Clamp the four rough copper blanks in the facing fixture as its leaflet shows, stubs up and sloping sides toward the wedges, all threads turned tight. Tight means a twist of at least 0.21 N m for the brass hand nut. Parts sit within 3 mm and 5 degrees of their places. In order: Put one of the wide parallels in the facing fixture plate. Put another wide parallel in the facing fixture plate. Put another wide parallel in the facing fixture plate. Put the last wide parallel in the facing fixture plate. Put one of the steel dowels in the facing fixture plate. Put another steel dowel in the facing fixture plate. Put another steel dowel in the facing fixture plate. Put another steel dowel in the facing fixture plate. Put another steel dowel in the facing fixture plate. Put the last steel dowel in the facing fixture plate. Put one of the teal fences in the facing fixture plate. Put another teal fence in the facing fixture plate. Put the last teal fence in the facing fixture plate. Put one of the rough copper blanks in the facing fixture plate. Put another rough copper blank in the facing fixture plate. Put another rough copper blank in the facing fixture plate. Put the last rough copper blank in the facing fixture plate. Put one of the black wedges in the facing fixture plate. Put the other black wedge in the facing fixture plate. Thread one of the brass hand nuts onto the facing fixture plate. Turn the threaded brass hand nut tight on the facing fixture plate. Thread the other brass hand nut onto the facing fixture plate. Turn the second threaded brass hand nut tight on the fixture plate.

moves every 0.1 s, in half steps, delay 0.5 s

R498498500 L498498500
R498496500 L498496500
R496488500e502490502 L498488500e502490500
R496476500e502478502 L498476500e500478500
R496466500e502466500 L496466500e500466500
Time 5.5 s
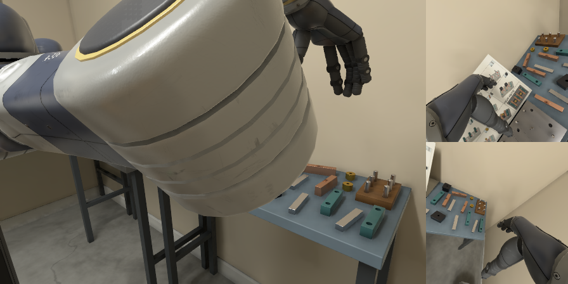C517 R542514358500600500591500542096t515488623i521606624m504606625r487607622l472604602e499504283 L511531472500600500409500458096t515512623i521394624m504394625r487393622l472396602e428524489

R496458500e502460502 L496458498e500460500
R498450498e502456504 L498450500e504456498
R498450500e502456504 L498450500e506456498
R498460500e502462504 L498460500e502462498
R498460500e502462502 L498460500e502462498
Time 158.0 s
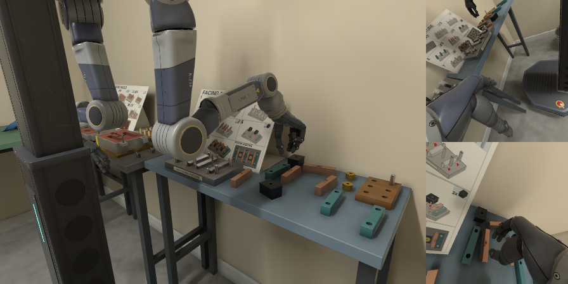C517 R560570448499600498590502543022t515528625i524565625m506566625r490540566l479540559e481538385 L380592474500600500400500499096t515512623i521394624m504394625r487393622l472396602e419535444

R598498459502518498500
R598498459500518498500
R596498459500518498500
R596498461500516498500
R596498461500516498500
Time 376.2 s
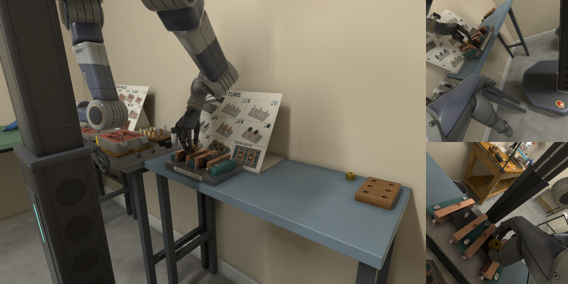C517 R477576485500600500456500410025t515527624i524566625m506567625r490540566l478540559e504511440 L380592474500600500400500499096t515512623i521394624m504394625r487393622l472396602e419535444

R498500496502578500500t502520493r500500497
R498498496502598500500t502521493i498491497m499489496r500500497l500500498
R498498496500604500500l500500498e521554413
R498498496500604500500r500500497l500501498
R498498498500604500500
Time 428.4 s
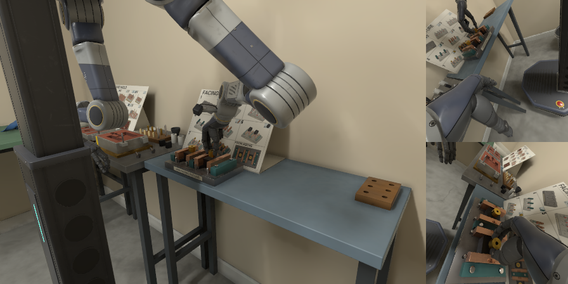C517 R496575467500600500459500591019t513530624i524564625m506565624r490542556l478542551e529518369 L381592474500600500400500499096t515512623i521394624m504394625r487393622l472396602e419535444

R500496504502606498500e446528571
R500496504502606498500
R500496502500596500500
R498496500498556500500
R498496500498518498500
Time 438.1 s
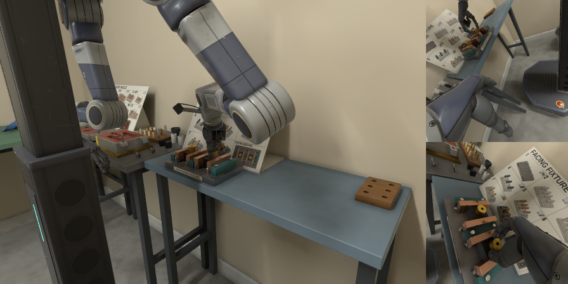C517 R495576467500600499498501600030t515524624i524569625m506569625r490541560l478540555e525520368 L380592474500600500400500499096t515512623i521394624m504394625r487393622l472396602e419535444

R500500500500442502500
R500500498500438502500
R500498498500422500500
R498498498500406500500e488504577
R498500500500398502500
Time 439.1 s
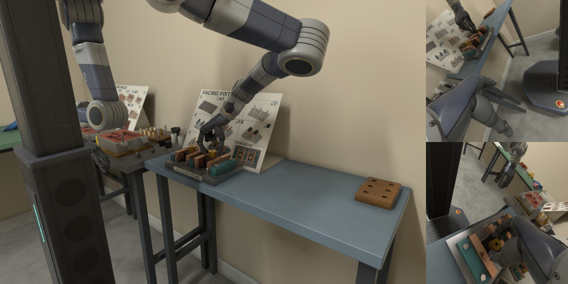C517 R496575466500600500401500517031t515524624i524570625m506570625r490541566l478539559e548496399 L381592474500600500400500499096t515512623i521394624m504394625r487393622l472396602e419535444

R500498500500436500500
hold
hold
R502500496500500498500
Rt500502501i500498501m500496500
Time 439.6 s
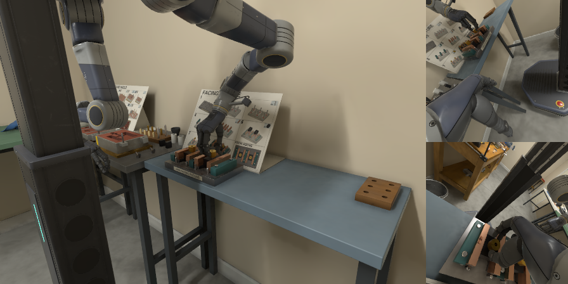C517 R497575467500600500433500426031t515524624i524570625m506570625r490541566l478539559e538492427 L380592474500600500400500499096t515512623i521394624m504394625r487393622l472396602e419535444

R498500498t500504501i500496501m500495500
R498502498500502500500i500495500m500495500
R498502498500504500500t501503499i500497499m500498499
Rt501509497i499496498m500496498r500500499l501500499
R500498498500502500500t501513496i499495498m500495498r500500497l501500497
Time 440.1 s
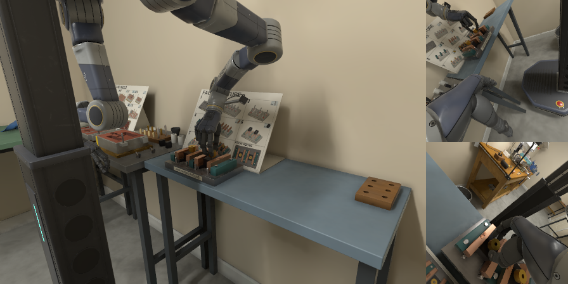C517 R497575467500600500456500410031t515524624i524570625m506570625r490541566l478539559e534489433 L380592474500600500400500499096t515512623i521394624m504394625r487393622l472396602e419535444

R500498496500508500500t501512497i499496499
R498498496500542500500t502513497i499495499m500495498r500500497
R498498496502580500500t503515496i499494499m500494498r500500497l501501498e540514436
R498498494502600500500t503517495i499493498m499493497l501501498
R498498494500604502500t502518494i499492497m499492497r500500497l501501498e543518402
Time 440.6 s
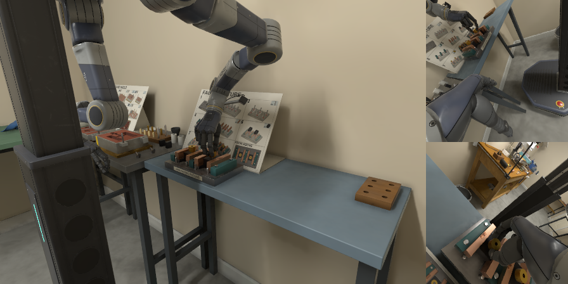C517 R497576467500600500455500411022t515527624i524565625m506565625r490541566l478539559e534490433 L380592474500600500400500499096t515512623i521394624m504394625r487393622l472396602e419535444

R496498496500604502500t503521493i499491497m500491496l500500498
R496498496500604500500r500501497l500500498e528514395
R496498496500604500500l500500498
R496498496502602500500r500501498l500501498e517496411
R496498498502590500500
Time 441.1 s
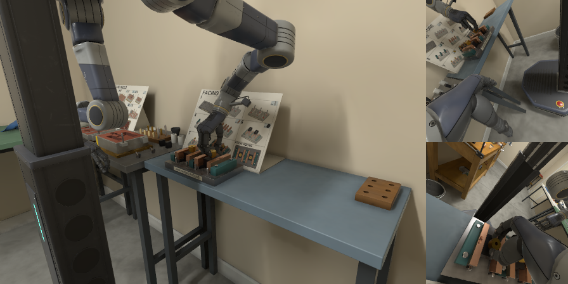C517 R497576467501600500416501445020t514529624i523564625m506564625r490540561l479540555e541493420 L380592474500600500400500499096t515512623i521394624m504394625r487393622l472396602e419535444

R496498498500574500500e507492454
R494498498500566500500t505520493r500501499l500501499e493516454
R494498498500564500500e477542443
R494498498500564500500
R492498498502566498500
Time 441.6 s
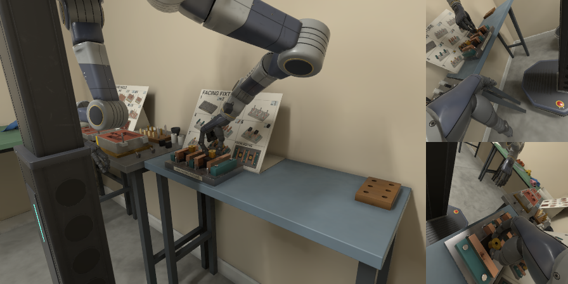C517 R497576467500600500408500540019t513530624i524564625m507564624r490541557l479540552e549495394 L381592474500600500400500499096t515512623i521394624m504394625r487393622l472396602e419535444

R492498498500574498500
R494500500500584498500e379604447
R494500500500590498500
R494498502498598498500
R496498504498602498500e388562528
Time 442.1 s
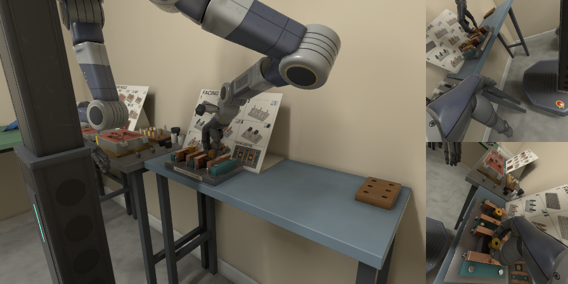C517 R496576467499600499452500588019t514530624i524564625m507564624r490542556l478542551e544503379 L381592474500600500400500499096t515512623i521394624m504394625r487393622l472396602e419535444

R498496504500604498500e417544554
R498496504500604498500e406540565
R500496502500604498500
R498496500498588498500t506521493m499491497r500501499
R496496500498548498500
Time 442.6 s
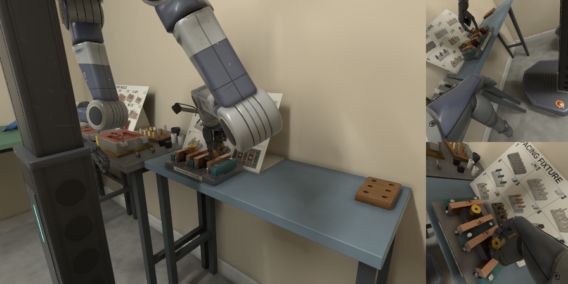C517 R496576467499600500532500595019t514530624i524564625m507565624r490542556l478542551e512528367 L381592474500600500400500499096t515512623i521394624m504394625r487393622l472396602e419535444

hold
hold
hold
Rt504519494i499490497m500492497
R498496502
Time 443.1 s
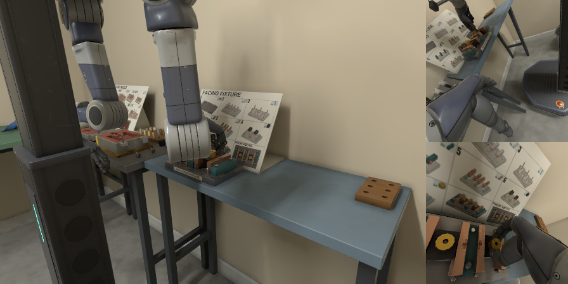C517 R496576467499600500595501530019t514529624i523563625m506564624r490542556l478542551e482538382 L380592474500600500400500499096t515512623i521394624m504394625r487393622l472396602e419535444

Re504500502
hold
Rt504517495i498492497m500493497
Rt501508498i499497499m500497499
R498498500500496500500t499500500i500501500m500501500
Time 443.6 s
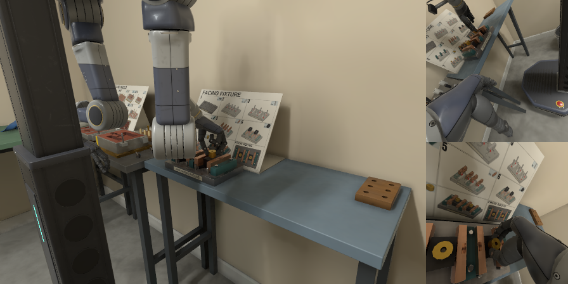C517 R496576467500600500597500524019t515529624i524564625m506564625r490543555l478542551e478538383 L381592474500600500400500499096t515512623i521394624m504394625r487393622l472396602e419535444

R496498500500464500500t500499500i501502500m500502500
R496498500500422500500t500498500i501503500m500503500e593490445
R498500498500400500500t500497500i500503500m500503500
R498500494500396500500t500497500i500502500
R496500496500394500500m500502500r500498502l500499502e609454450
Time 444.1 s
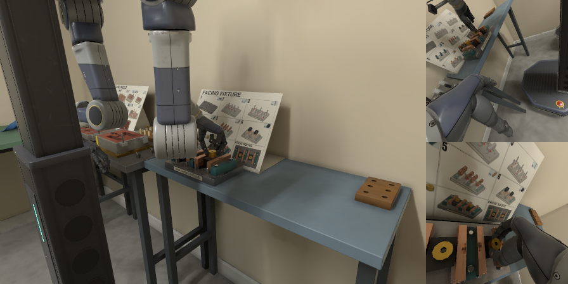C517 R496576467500600500597500524021t515528624i523564625m506564625r490543555l478542551e479538384 L380592474500600500400500499096t515512623i521394624m504394625r487393622l472396602e419535444

R498500496500396500500i500501500r500499503l500499503
R500500496500400502500r500499503
R500500496500404502500l501498503
R502498498502412500500r500499505l501498503
R502498500502426500500
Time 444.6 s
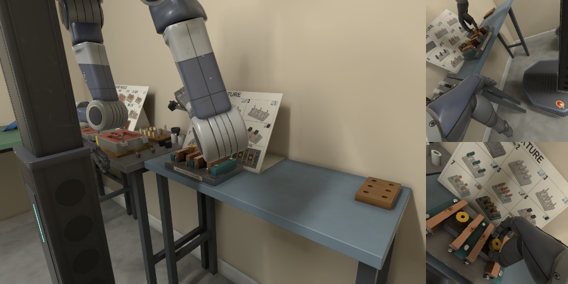C517 R496576467500600499552500586028t514525624i524568625m506568625r490543555l478542551e502533371 L381592474500600500400500499096t515512623i521394624m504394625r487393622l472396602e419535444

R502498500502436502500r500499504e586394575
R502498500500440502500l500500502e556416571
R504498502500440500500i500501500r500500502e525456553
R502498502502440500500r500500502
R498498498500440500500l501500502
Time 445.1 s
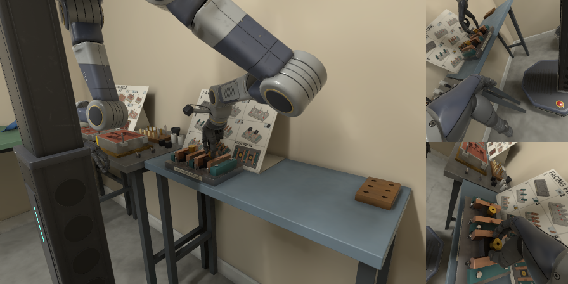C517 R496576466501600499465501594030t514524624i524569625m506570625r490541561l479539555e536512372 L381592474500600500400500499096t515512623i521394624m504394625r487393622l472396602e419535444

R498500498500430500500
R498500498500412500500e488508567
R500500500500400502500
R500498502500396500500e478490603
R500500500500394500500
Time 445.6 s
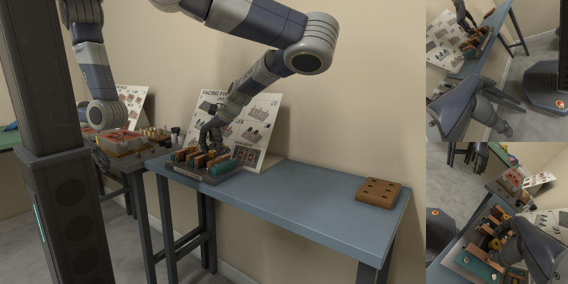C517 R496575467501600500420501560030t514524624i524570625m506569625r490540565l478539558e549494388 L381592474500600500400500499096t515512623i521394624m504394625r487393622l472396602e419535444

R500500500500394500500e462482606
R500498498500396500500
R500498498500396498500e453476590
R500500500500420498500
R500500500500462500500
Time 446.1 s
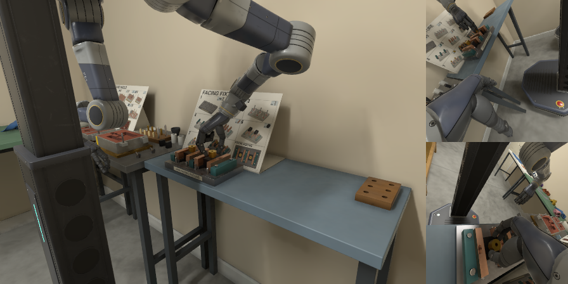C517 R497575467500600500403500475030t514524624i524570625m506569625r490540566l479539559e546495408 L381592474500600500400500499096t515512623i521394624m504394625r487393622l472396602e419535444

hold
hold
hold
hold
R500500498
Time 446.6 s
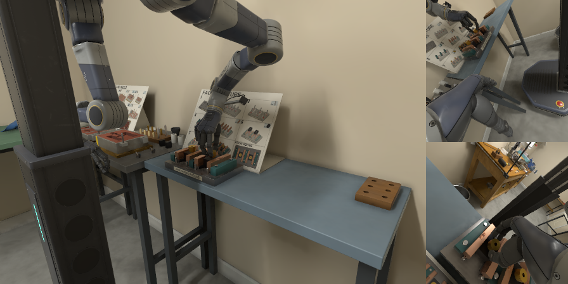C517 R496575467500600500456500410030t514524624i524570625m506569625r490540566l479539559e535490432 L380592474500600500400500499096t515512623i521394624m504394625r487393622l472396602e419535444

hold
hold
Rt501503500i500498500m500496500
R500500498500502500500t501504500i500497500m500495500
hold
R498500498500504500500t500501500i500497500m500497500
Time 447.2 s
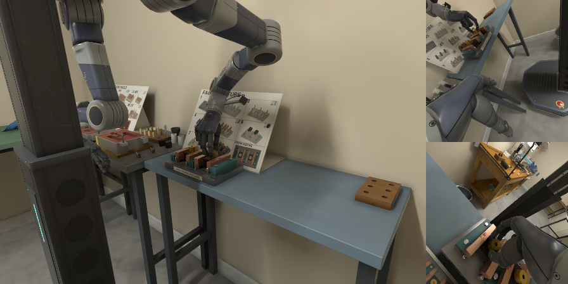C517 R497575467500600500456500410030t514524624i524570625m506569625r490540566l479539559e534490433 L380592474500600500400500499096t515512623i521394624m504394625r487393622l472396602e419535444

Rt500499500i500497501m501500500
R500500496500510500500i500497501
R500500496500546498500t500504499i499500500m500498499e522506469
R498500496500584498500t501510498i499499499m499495498r500500498l500501498
R498498496502600500500t501512497i499498498m499494498r500500497l500500497e547516412
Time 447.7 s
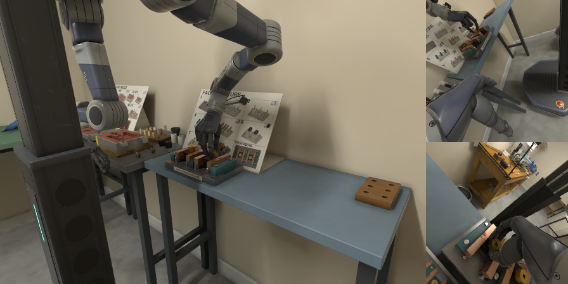C517 R497576467500600500455500411025t515527624i524567625m506566625r490540566l479539559e534490433 L380592474500600500400500499096t515512623i521394624m504394625r487393622l472396602e419535444

R498498496502604502500t501513497i500496499m500493498
R498498496500604502500t502514496m500492497r500500497l501500498e536518396
R496498496500604500500t502516496i499495499m500490497r500500497l501501498
R496500496500604500500t502517495i499494498m499489496l501501498e520506399
R496500498502602500500t503519494i499493498m499488495r500500497l500500498
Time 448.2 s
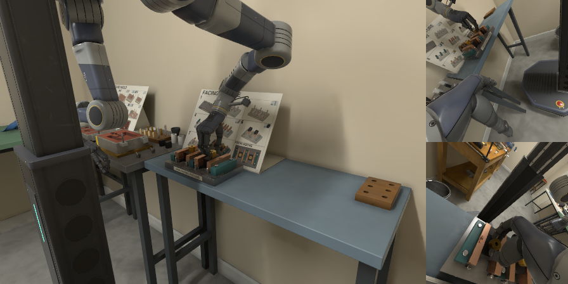C517 R497576467501600500421500439021t515528624i523564625m506564625r490540565l479539558e539492425 L380592474500600500400500499096t515512623i521394624m504394625r487393622l472396602e419535444

R498500498502588498500i499494498l500500498
R498498498500574500500t502521493i499492498m500487495r499501497l500500498e505496452
R498500498500568500500l500501498e493516452
R496500498500566500500e475544441
R496500498500566500500t502519494i499493498r500501499l500501499
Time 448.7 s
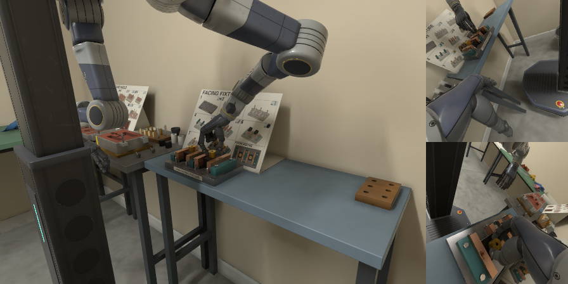C517 R497576467500600499406500533019t515530624i523563624m506565625r491540560l479540554e548496398 L381592474500600500400500499096t515512623i521394624m504394625r487393622l472396602e419535444

R496500498500568500500t502517495i499494498m500488496l500501499
R496500498500574498500t502516495i499495498m500489496r500501499
R496500498498584498500t502515496r500501499e375600449
R498500498498594498500t502513496i499496498m499490496r500501499
R498500500498600498500i499495499m499489496
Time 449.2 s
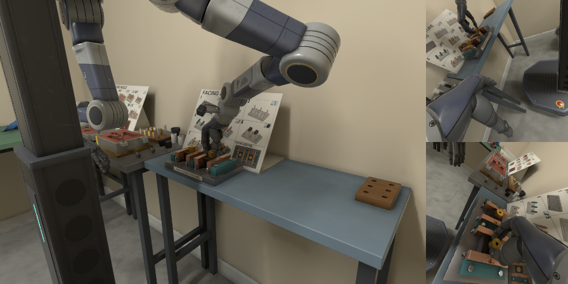C517 R496576467500600500449500586018t514530624i524562625m506565625r490541557l479541552e546500381 L381592474500600500400500499096t515512623i521394624m504394625r487393622l472396602e419535444

R500498502498602498500t502514496e400556533
R500498502500604498500t502516495i499494498m499488495e423542558
R500498500500606498500
R500498498498604500500t502516496i499496499m500490496
R498498498498580500500
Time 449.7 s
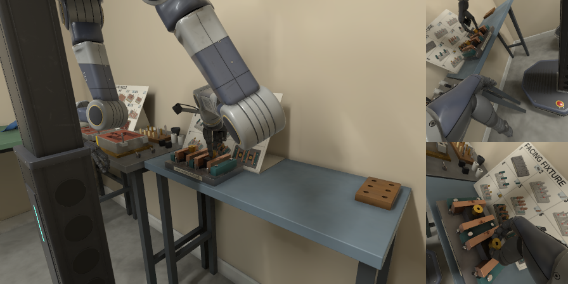C517 R496576467499600500526500597019t515530624i524563624m506565626r490542556l478541551e517525366 L380592474500600500400500499096t515512623i521394624m504394625r487393622l472396602e419535444

R498498496498538498500
Rt501515495
R498500496498500500500t501513496i500497499m500492497
Rt501507498i500500499m500494498
Rt500503499i499500500m500497499
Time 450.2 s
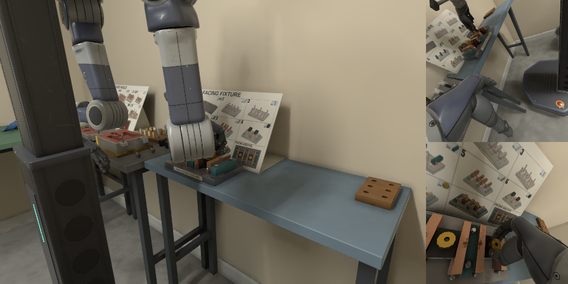C517 R496576468499600501594501534019t515529624i523562624m506564625r490543556l478541551e487537380 L380592474500600500400500499096t515512623i521394624m504394625r487393622l472396602e419535444

Rt499500500i499500500m500499500
R500500498500474500500t500499500i500501500m500501500
R500500498500432500500t500498500i500502500m500502500
R498500498500404500500t500497500i500503500m500504499
R498500496500396502500t499496500i500504500m500505499r500499502l500499501e649452448
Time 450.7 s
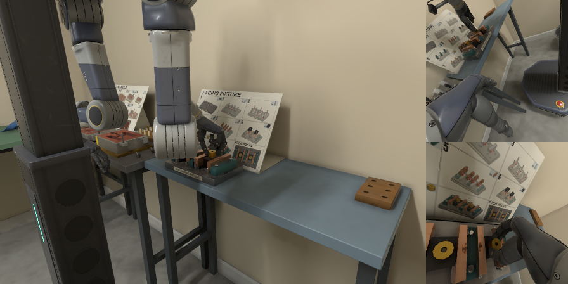C517 R496576467500600500597500525020t515529624i524563624m507564626r490543556l478541551e479538383 L381592474500600500400500499096t515512623i521394624m504394625r487393622l472396602e419535444

R498500494500394502500m500503499r500497503l500498505
R498500496500394502500t500499500i501502501r500498506
R496498498500398502500r500499504
R498498498502404502500i500501500r500500503
R500498498502414502500r500500502l501500502
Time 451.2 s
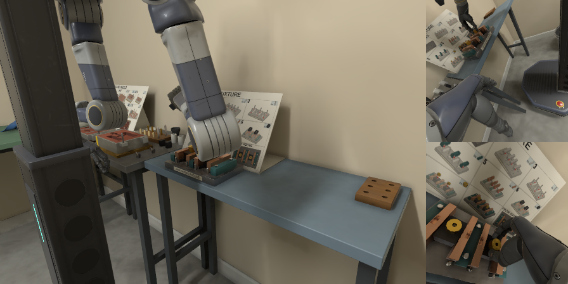C517 R496576468501600500571500571027t515525624i523566625m507568626r490543556l478541551e500535376 L380592474500600500400500499096t515512623i521394624m504394625r487393622l472396602e419535444

R502496498502434502500r500500502
R500496500502450502500r500500502
R498498498500456502500r500500502l500500502
R496500496500456502500r500500502e524358640
R506500502500464498500l500500502e501378630
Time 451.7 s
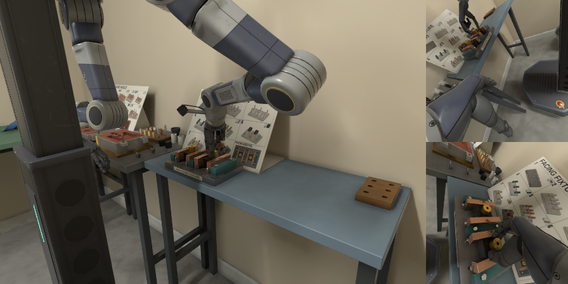C517 R496576466501600499483501598031t515524624i524569625m507570625r490540562l478539556e537511374 L381592474500600500400500499096t515512623i521394624m504394625r487393622l472396602e419535444

R512500509500478494500r500500501e496466542
R500500500500484500500e504536462
R492498492500484504500
R494496494502482502500
R496498498500484500500
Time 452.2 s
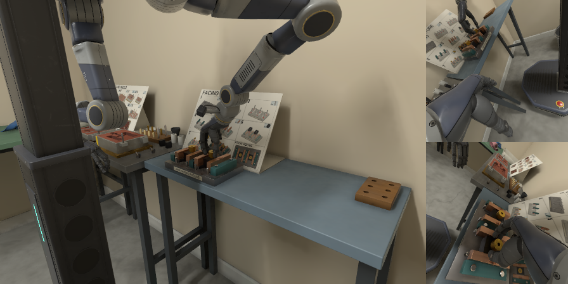C517 R496576466500600500439500579031t515524624i523570625m507570625r490540565l479539559e554477401 L381592474500600500400500499096t515512623i521394624m504394625r487393622l472396602e419535444

R496500500500484500500e495532478
R498498500500484500500
R500498498500486500500e495526486
R500500498500486500500
R500500498500486500500
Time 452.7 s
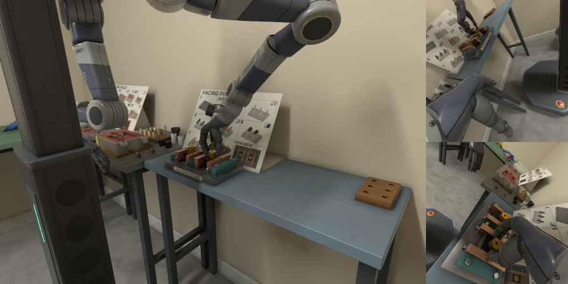C517 R496576466500600500427500568031t515524624i523570625m507570625r490540566l479539560e553479400 L381592474500600500400500499096t515512623i521394624m504394625r487393622l472396602e419535444

R498498500500484500500
R498498500500484500500
R498500498500484500500
R498500498500458500500
R500500498500422500500e483516555
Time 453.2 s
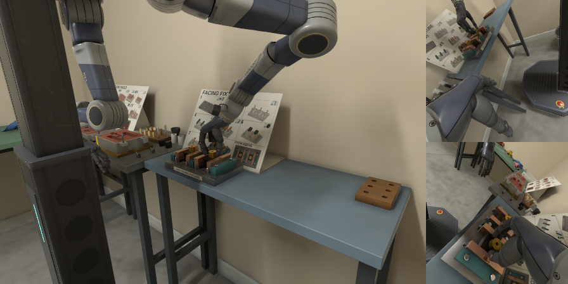C517 R496576466500600500418500557031t515524624i523570625m507570625r490540566l479539560e552486396 L381592474500600500400500499096t515512623i521394624m504394625r487393622l472396602e419535444

R500500500500402500500
R500498502500396500500e471500599
R500498500500396500500
R500498500500396498500e456486602
R500500498500396498500
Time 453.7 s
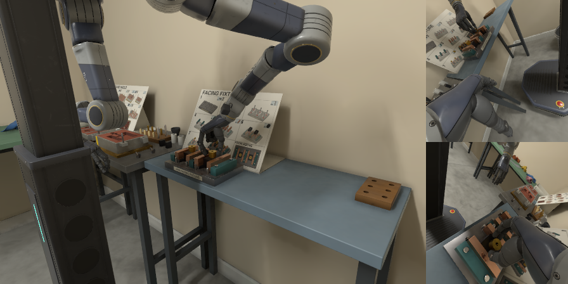C517 R496576466500600500405500530031t515524624i523570625m507570625r490540566l479539560e551490398 L381592474500600500400500499096t515512623i521394624m504394625r487393622l472396602e419535444

R500500498500396498500e445482587
R500498500500428498500
R500498500500470500500
hold
hold
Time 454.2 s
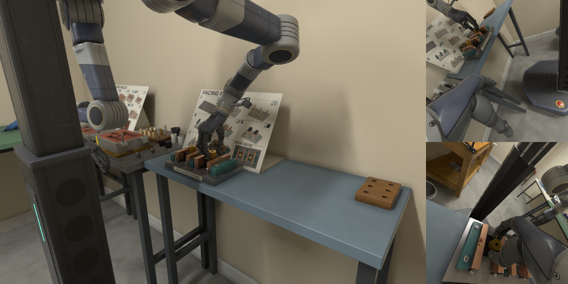C517 R497576467500600501423500436031t515524624i523570625m507570625r490540566l479539560e542489422 L381592474500600500400500499096t515512623i521394624m504394625r487393622l472396602e419535444

hold
hold
R498500498500502498500t500505500i500496500m499495500
hold
R500500498500502500500t500505500
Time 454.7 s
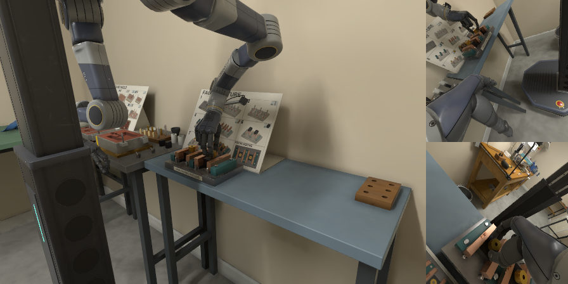C517 R497576467499600500457500410031t515524624i523570625m507570625r490540566l479539560e534487434 L380592474500600500400500499096t515512623i521394624m504394625r487393622l472396602e419535444

R500500498500504500500t500499500i500496500m500496500
Rt500505499i500499500m500499500l500500499
R498500498500510500500t501512497i500497499m500496498r500500497l500500497
R498500498500546500500t501517495i499496498m500495497l501500497e524506469
R498498496500584500500m500494497r500500497
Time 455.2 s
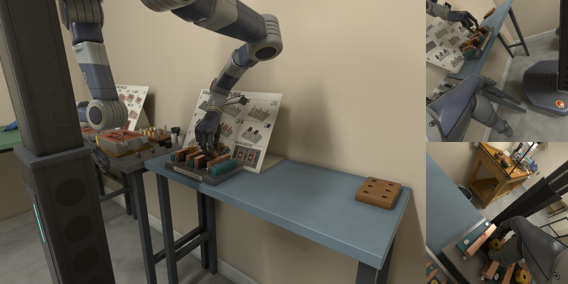C517 R497576467500600500456500410024t515527625i523566625m506566625r490540566l479539560e534487434 L380592474500600500400500499096t515512623i521394624m504394625r487393622l472396602e419535444

R498498494500600500500t501517495i499495499m500493498r500500497l501501498e551514415
R496498494502604502500t502518494i499494498m500491497l500500498
R496498496502604500500t502519493i499493498m500490496r500500497l500500498e542510400
R496498496500604500500t503521493i499492498m499489496r500500497l500500498
R496498498500604500500m499488496l500501498e527496407
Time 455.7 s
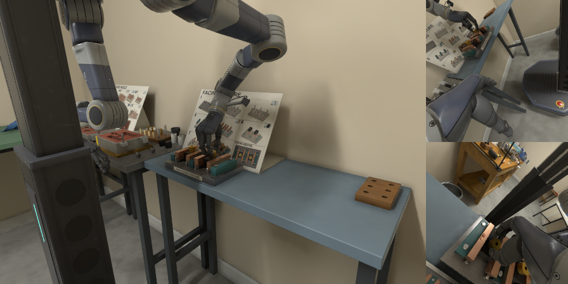C517 R497576467501600500434500425020t515530624i523563624m506565624r490540563l479539557e536488431 L380592474500600500400500499096t515512623i521394624m504394625r487393622l472396602e419535444

R496498498502600500500r500501498l500501498e522480427
R496498498502578500500
R498498498500552500500
R498498500500542500500t503519494m500489496r499501499l500501499e510468505
R498498500500540500500e509464511
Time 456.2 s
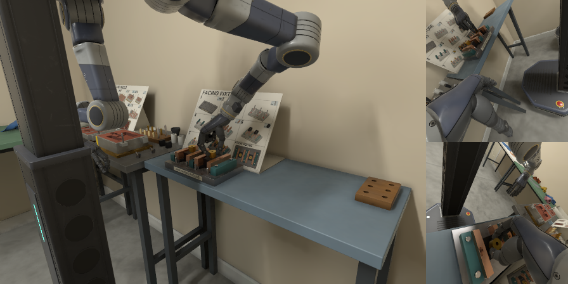C517 R497576466501600499401501514019t514530624i523563624m506565625r491540559l479540554e548491406 L381592474500600500400500499096t515512623i521394624m504394625r487393622l472396602e419535444

R496498498500540500500t502518494i499493498m500490496l500501499e504490494
R494498496500540500500r500501499e491544451
R496498496500544500500t502517495i499494498
R498498498500546500500r500501499
R498498498500546498500
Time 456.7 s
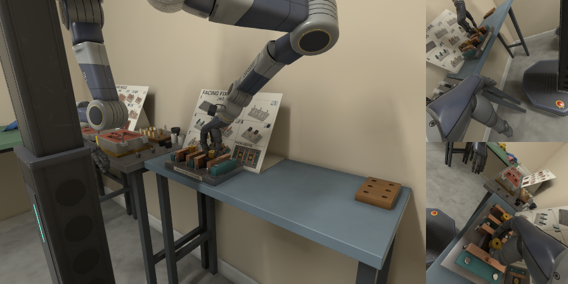C517 R496576467500600499427500569019t515530624i523563625m506565625r490541557l478541552e553485396 L381592474500600500400500499096t515512623i521394624m504394625r487393622l472396602e419535444

R496500498500550498500
R496500498498570500500
R498500500498588500500
R498500500498598498500e361600478
R500498500498604498500t503516495m499490496r500501500
